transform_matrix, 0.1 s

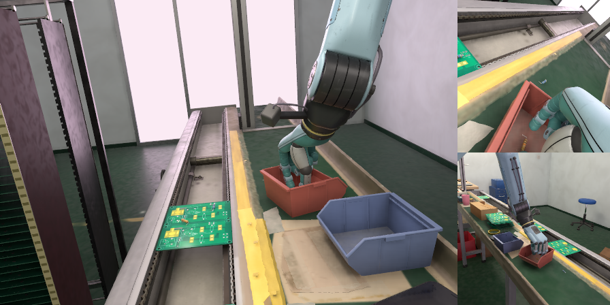R 618 296 30, 0 0 -100, 89 -45 0, 17, tips 15 24 124, 15 69 125, 6 43 74, -10 40 66, -22 39 59. Camera 272 809 302, 68 -67 -30, -72 -69 -10
matrix: 0.448 0.894 -0.004 0.618 0.894 -0.448 -0.002 0.296 -0.004 -0.002 -1.000 0.030; gripper: 0.017; thumb: 0.015 0.024 0.124; index: 0.015 0.069 0.125; middle: 0.006 0.043 0.074; ring: -0.010 0.040 0.066; little: -0.022 0.039 0.059

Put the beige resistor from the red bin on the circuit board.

matrix: 0.447 0.894 -0.003 0.618 0.894 -0.447 -0.001 0.296 -0.002 -0.002 -1.000 0.019; index: 0.015 0.070 0.125; little: -0.021 0.040 0.059
